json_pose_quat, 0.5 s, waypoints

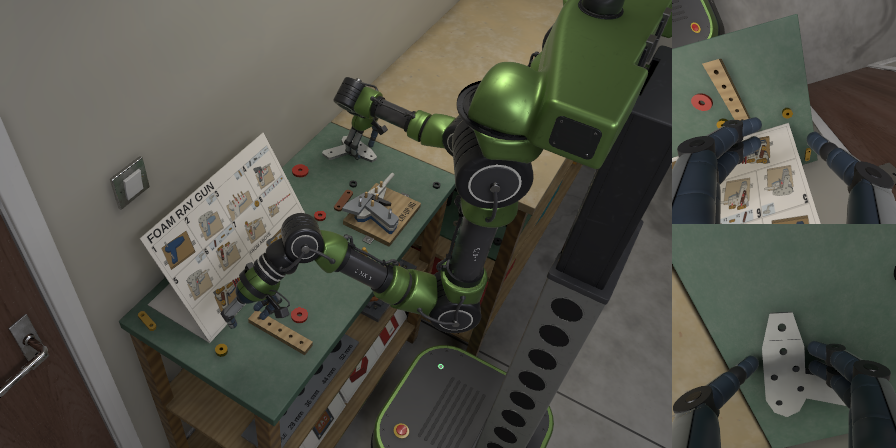R 592 -294 17, 1 1 -100, 21 98 2, 54, tips 0 -37 146, 12 34 147, -12 35 147. L 423 458 178, 23 11 -97, 32 93 18, 49, tips 0 34 145, 12 -32 146, -12 -32 147. Base. Camera -117 1025 1281, 35 -59 -73, -84 -54 3
{"right": {"position": [0.592, -0.294, 0.017], "rotation": [0.002, 0.105, 0.994, 0.008], "gripper": 0.054, "thumb": [0.000, -0.037, 0.146], "index": [0.012, 0.034, 0.147], "middle": [-0.012, 0.035, 0.147]}, "left": {"position": [0.423, 0.458, 0.178], "rotation": [0.106, 0.173, 0.977, 0.073], "gripper": 0.049, "thumb": [0.000, 0.034, 0.145], "index": [0.012, -0.032, 0.146], "middle": [-0.012, -0.032, 0.147]}, "base": [0.000, 0.000, 0.000]}

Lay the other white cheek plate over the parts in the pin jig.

{"right": {"position": [0.592, -0.293, 0.016], "rotation": [0.001, 0.099, 0.995, 0.012], "gripper": 0.028, "thumb": [0.000, -0.029, 0.146], "index": [0.012, 0.022, 0.147], "middle": [-0.012, 0.024, 0.147]}, "left": {"index": [0.012, -0.033, 0.146], "middle": [-0.012, -0.033, 0.147]}}
